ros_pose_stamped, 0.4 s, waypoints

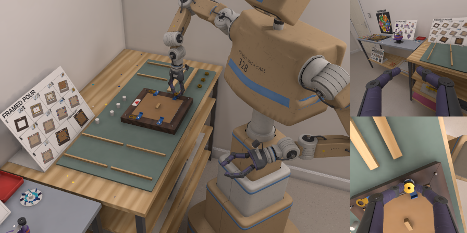R 162 -480 862, 0 0 -100, -24 97 0, 18, tips 0 -17 146, 0 18 146. L 331 179 969, 91 -33 -27, -34 -94 0, 34, tips 0 25 146, 0 -25 146. Base. Camera 969 905 1937, -40 -69 -61, -87 50 1
right_pose: {position: {x: 0.1622, y: -0.4800, z: 0.8623}, orientation: {x: -0.122, y: 0.993, z: -0.002, w: 0.001}}
right_gripper: {position: 0.0180}
right_thumb: {thumb_x: 0.0000, thumb_y: -0.0165, thumb_z: 0.1456}
right_index: {index_x: 0.0000, index_y: 0.0181, index_z: 0.1457}
left_pose: {position: {x: 0.3305, y: 0.1787, z: 0.9694}, orientation: {x: 0.784, y: -0.137, z: 0.596, w: 0.104}}
left_gripper: {position: 0.0338}
left_thumb: {thumb_x: 0.0000, thumb_y: 0.0251, thumb_z: 0.1456}
left_index: {index_x: 0.0000, index_y: -0.0253, index_z: 0.1462}
base: {forward: 0.0000, left: 0.0000, turn_left: 0.000}

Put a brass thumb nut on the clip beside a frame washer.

right_pose: {position: {x: 0.1612, y: -0.4794, z: 0.8627}, orientation: {x: 0.331, y: 0.944, z: -0.002, w: -0.001}}
right_gripper: {position: 0.0034}
right_thumb: {thumb_x: 0.0000, thumb_y: -0.0009, thumb_z: 0.1392}
right_index: {index_x: 0.0000, index_y: -0.0064, index_z: 0.1348}
left_pose: {position: {x: 0.3304, y: 0.1790, z: 0.9694}, orientation: {x: 0.784, y: -0.136, z: 0.596, w: 0.105}}
left_gripper: {position: 0.0343}
